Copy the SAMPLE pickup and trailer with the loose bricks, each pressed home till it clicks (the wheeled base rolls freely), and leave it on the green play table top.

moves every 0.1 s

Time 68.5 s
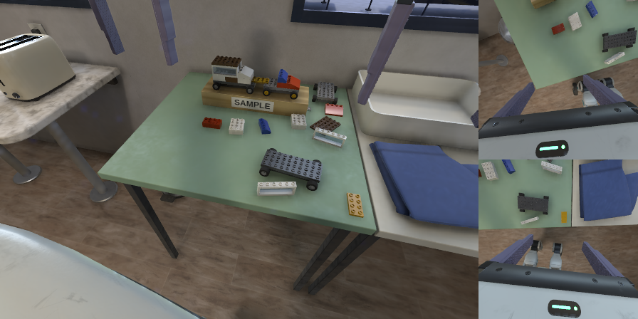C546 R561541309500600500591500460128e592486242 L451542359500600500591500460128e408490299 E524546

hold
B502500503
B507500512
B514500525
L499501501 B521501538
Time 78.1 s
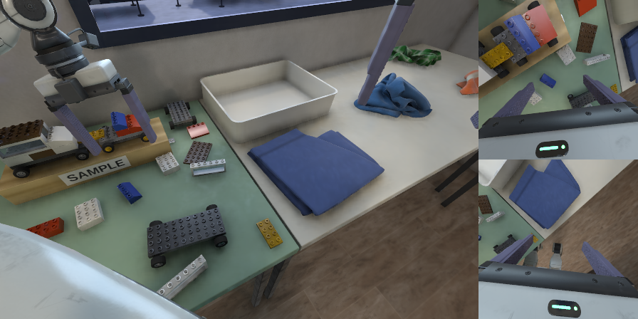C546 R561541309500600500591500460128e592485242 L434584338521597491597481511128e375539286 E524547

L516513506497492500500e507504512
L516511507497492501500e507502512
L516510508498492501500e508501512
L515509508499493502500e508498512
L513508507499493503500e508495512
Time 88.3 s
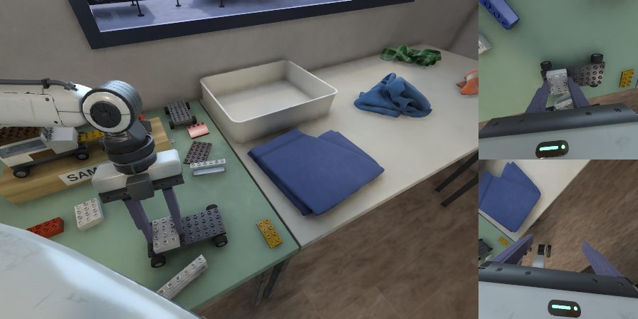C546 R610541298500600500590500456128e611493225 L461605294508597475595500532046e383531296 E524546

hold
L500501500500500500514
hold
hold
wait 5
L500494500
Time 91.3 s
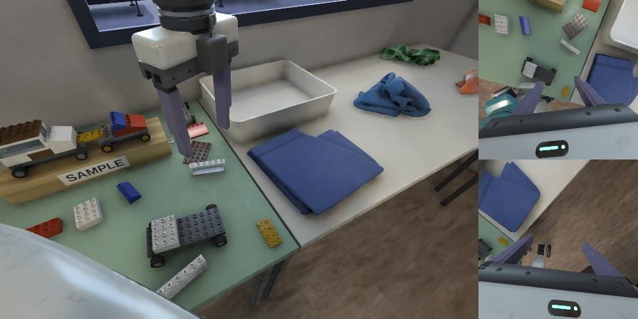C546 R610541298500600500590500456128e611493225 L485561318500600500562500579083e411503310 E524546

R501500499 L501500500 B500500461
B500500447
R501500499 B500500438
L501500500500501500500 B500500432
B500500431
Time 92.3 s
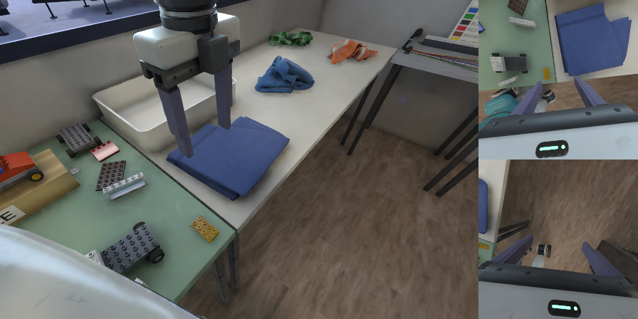C546 R610541298500600500590500456128e611493224 L485561318500600500562500578083e412503311 E524546

R499500501
L498500500500499500500
R499500501
hold
hold
L499500501
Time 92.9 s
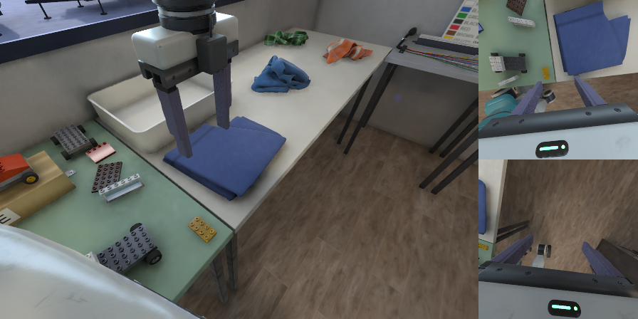C546 R610541298500600500590500456128e611493225 L484561318500600500562500579083e411503310 E524546

L493500503
L485501507
L475504512
L466507517
L456510522
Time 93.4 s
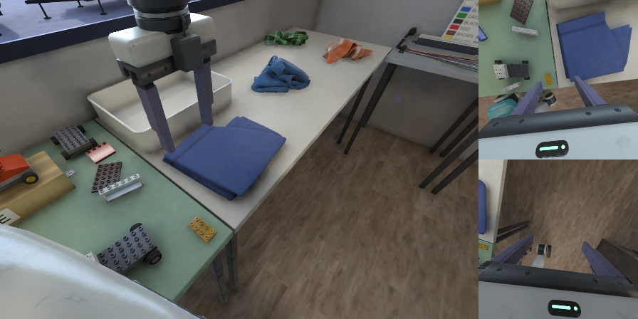C546 R610541298500600500590500456128e611493225 L476562322500600500562500579083e402508307 E524546

L448512525
L445516527e465523479
L444520527
L443523528
L442526528
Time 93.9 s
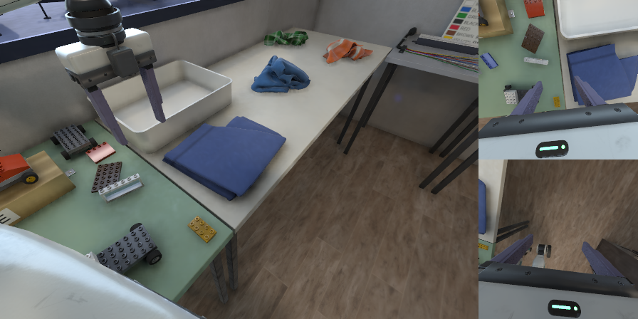C546 R610541298500600500590500456128e611493225 L445572337500600500562500579083e384522296 E524546

L442530528
L442532529
L442532529
L444532529
L448531527
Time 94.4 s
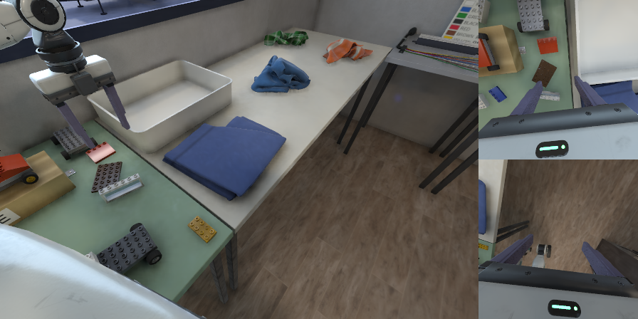C546 R610541298500600500590500456128e611493225 L413589352500600499562500579083e377532288 E524546

L453529524
L462525520
L472521516
L483517511
L491515506
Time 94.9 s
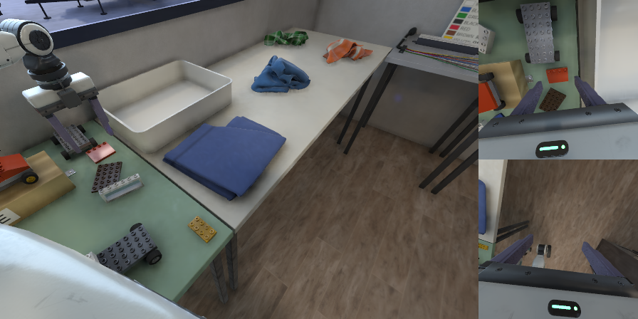C546 R610541298500600500590500456128e611493225 L395602361500600499562500579083e377533289 E524546

L496512502
L499509501
L500505500500500500500
hold
hold
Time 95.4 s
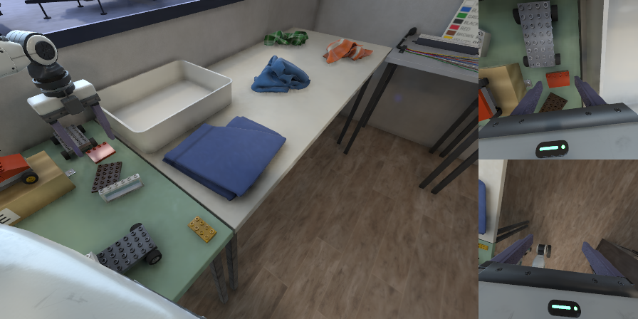C546 R610541298500600500590500456128e611493225 L394606362500600500562500579083e377534289 E524546

L501506500
L501513500
L500515500
L500513500
L500510500
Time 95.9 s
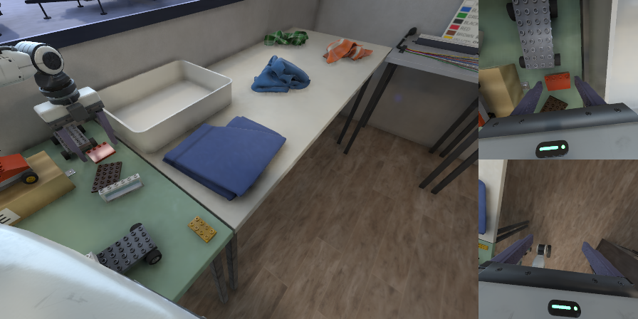C546 R610541298500600500590500456128e611493225 L394612362500600500562500579083e377534289 E524547

L500508500
hold
L500502500
L500501500500501500468
hold
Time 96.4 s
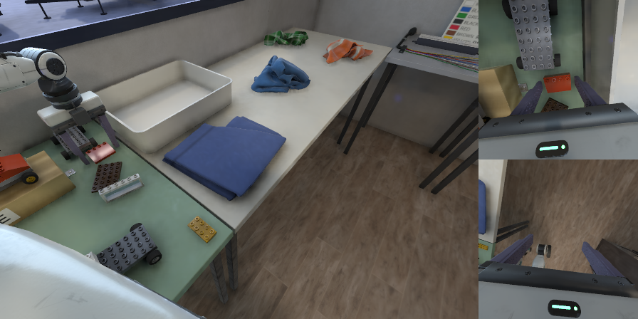C546 R610541298500600500590500456128e611493225 L394614362500600500562500578083e378534290 E524546

hold
hold
hold
hold
hold
hold
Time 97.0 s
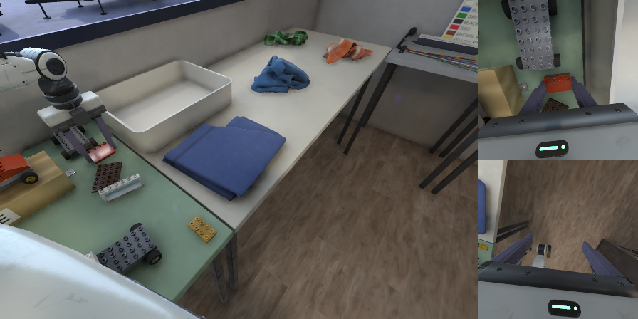C546 R610541298500600500590500456128e611493225 L394614362500600500563501578063e378534290 E524546

L500493500
L500484500
L498475501
L493470502
L484475504500501500500
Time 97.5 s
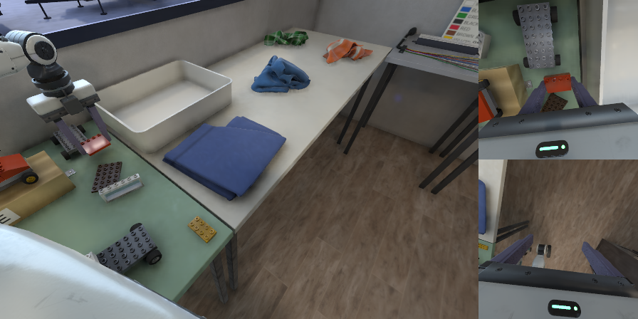C546 R610541298500600500590500456128e611493225 L392604362500600500563500578063e377534289 E524546

L476483506500503500500
L469494509500504500500
L467502510500503500500
L472506508500503501500
L480506505501502501500
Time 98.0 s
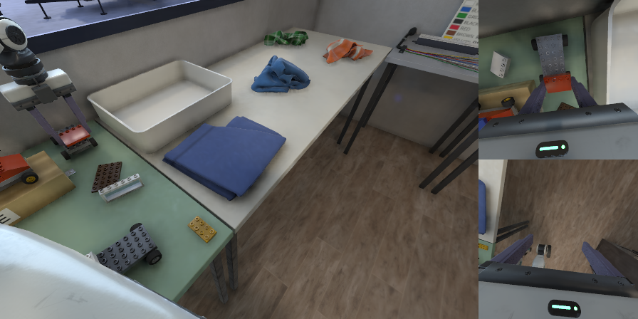C546 R610541298500600500590500456128e611493225 L377601366501600499567500574063e379533292 E524546

L490505503
L497503501
L500502500
hold
L500500500
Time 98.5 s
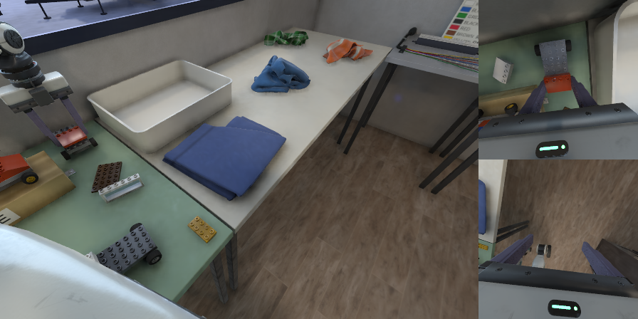C546 R610541298500600500590500456128e611493225 L375603367500600500567500574063e379533292 E524546

hold
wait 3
L501503499500501500500
L501506498
L500506499
L500503500
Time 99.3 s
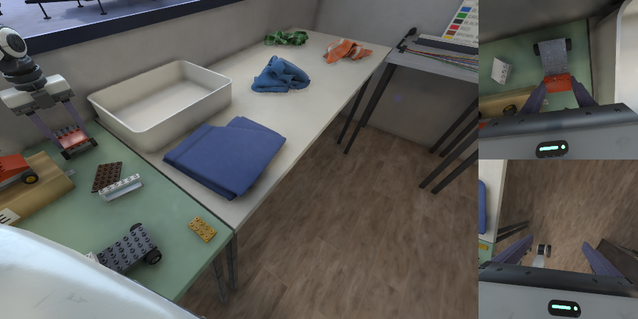C546 R610541298500600500590500456128e611493225 L375605367500600500568500573063e379534292 E524546

L500502500
L500503500
L500507500
L499513500499500500500
L499520500499500499500
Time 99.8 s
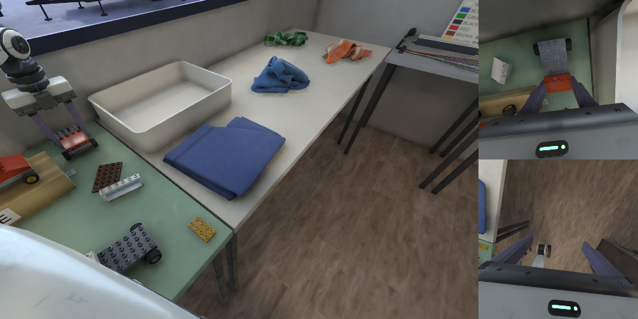C546 R610541298500600500590500456128e611493226 L375605367500600499568501573063e379534294 E524547

L499526500
L498528500
hold
L498528500
R497500505 L498506503499500500500
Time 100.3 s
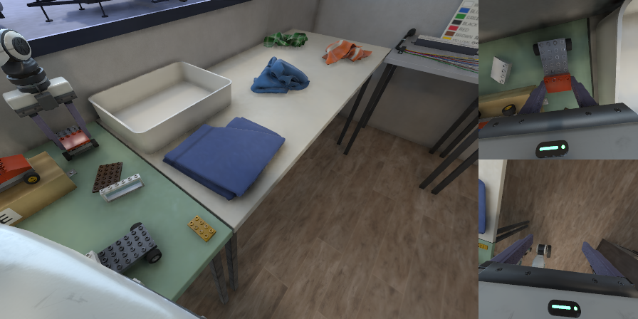C546 R610541298499600501590501456128e611494227 L375605368500600500568501574063e379534295 E524546

hold
hold
hold
hold
L500505500
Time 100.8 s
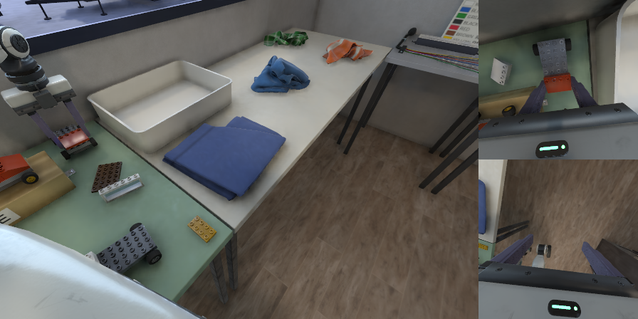C546 R610541298500600500590500456128e611493226 L375605368500600500568501574063e380534293 E524546

L500504500
L499503500
L499502500
L500501499
hold
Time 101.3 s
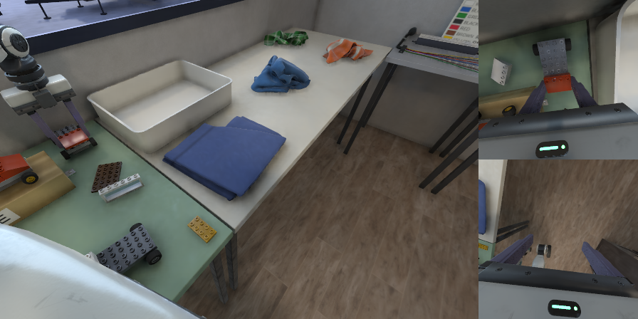C546 R610541298500600500590500456128e611493225 L375605367500600499568501574063e380534293 E524546

hold
hold
L499499499
L499498499
L499498500501500499500
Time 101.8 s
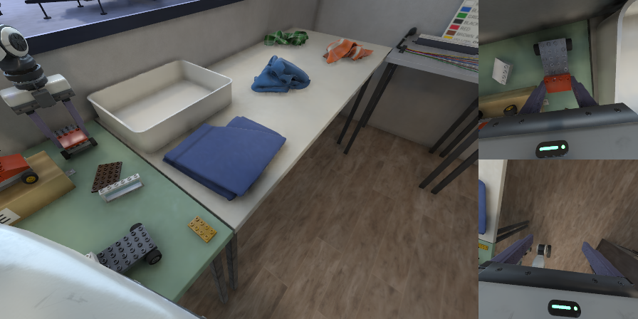C546 R610541298500600500590500456128e611493225 L375605367500600499568501574063e380534293 E524546

L499499499
hold
hold
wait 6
L501501500
L501502500
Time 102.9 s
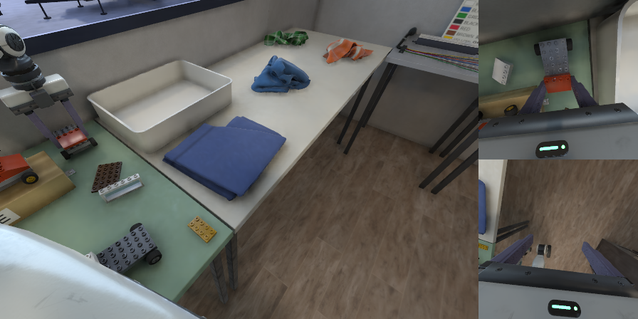C546 R610541298500600500590500456128e611493225 L374604367500600500568500574063e379534292 E524546

L500502500
L500502500
L500503500
L500507499
L499513500
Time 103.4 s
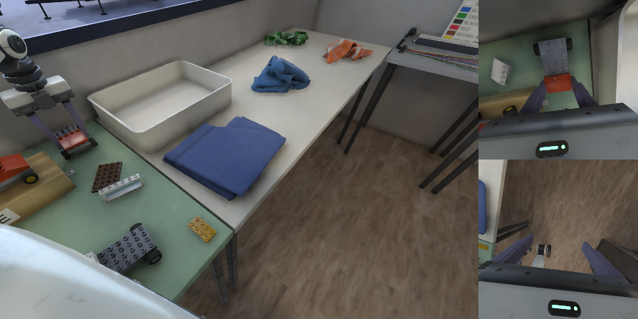C546 R610541298500600500590500456128e611493226 L375605367500600500568500574063e379534292 E524547

L499520500499500500500
L499526500498500500500
L499525500
hold
hold
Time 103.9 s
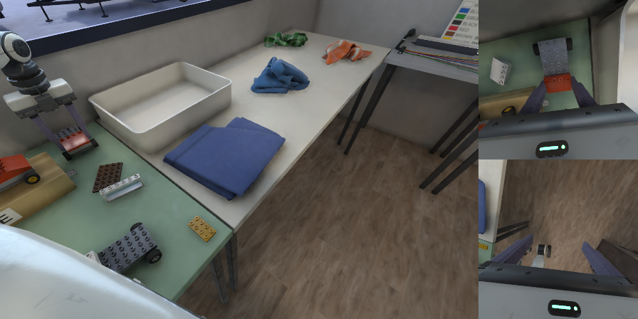C546 R610541298500600501590501456128e611494227 L374607368500600500568500574063e379534295 E524546

L498523500
L498518500
L499511500499500500500
L499506500500500500500
L499502500
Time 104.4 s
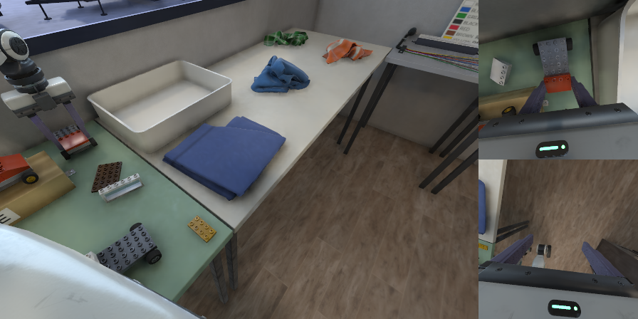C546 R610541298500600500590500456128e611493226 L374606367500600500568500574063e379534293 E524547

hold
L500501500
hold
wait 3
L500501500500500500513
hold
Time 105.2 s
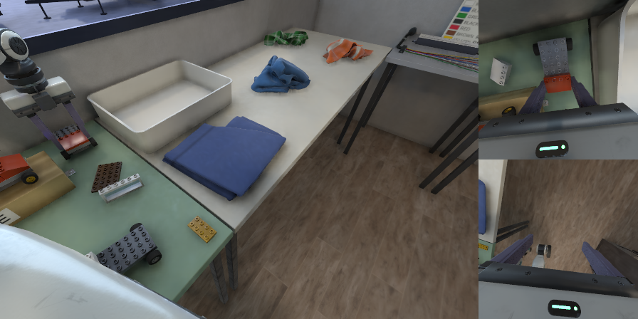C546 R610541298500600500590500456128e611493225 L375606367500600500568500574063e379534292 E524546

hold
hold
hold
L500501500
hold
hold
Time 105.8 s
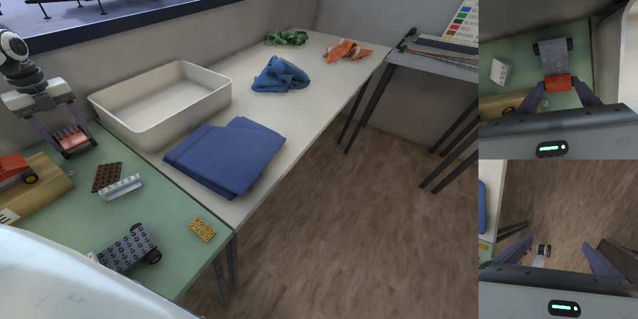C546 R610541298500600500590500456128e611493225 L374606367500600500568500574076e379534292 E524546

L500493500
L500484500
L500475500
L499470501500500500508
L495474504
